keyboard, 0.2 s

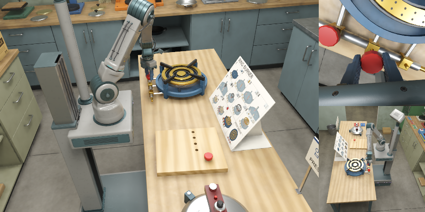R -101 829 1392, 0 100 0, 58 0 -81, 36. Base. Camera 922, -3 60 80, 100 5 0

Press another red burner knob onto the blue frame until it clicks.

> f12 s1 x10
